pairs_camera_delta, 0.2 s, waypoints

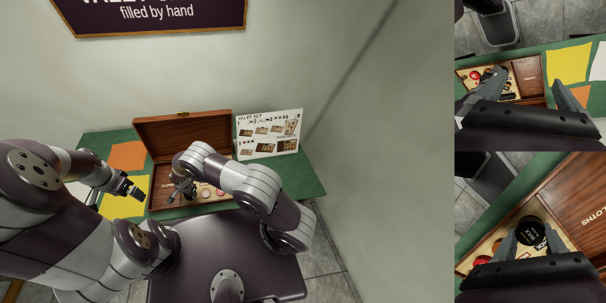R -204 228 817, -1 57 82, -93 -32 21, 55. L -360 158 556, -1 57 82, -98 -17 11, 94. Base. Head -8 55. Camera 1671, 0 -57 -82

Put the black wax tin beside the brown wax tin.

R: position x=-1 y=+3 z=+3 grip=-6 | L: position x=+0 y=+0 z=+0 | base forward=+0 left=+0 turn_left=+0.0
